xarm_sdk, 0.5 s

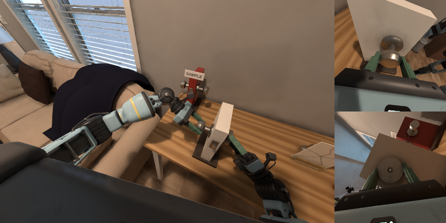R 446 -172 169, 65 69 32, 56 -14 -82, 63. L 477 -54 167, -24 -84 -48, -97 25 5, 54. Base. Camera 146 20 575, 68 17 -71, 24 -97 0
right.set_servo_cartesian([445.5, -172.2, 169.0, -68.5, -28.7, -53.9])
right.set_gripper_position(486)
left.set_servo_cartesian([477.3, -53.9, 167.1, 174.3, -61.0, -99.6])
left.set_gripper_position(418)
base.move(0.0, 0.0, 0.0)

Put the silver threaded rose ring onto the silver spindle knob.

right.set_servo_cartesian([449.6, -155.8, 169.2, -68.5, -28.7, -53.3])
right.set_gripper_position(587)
left.set_servo_cartesian([476.6, -55.5, 167.2, 174.3, -61.2, -99.8])
left.set_gripper_position(341)
base.move(0.0, 0.1, 0.0)
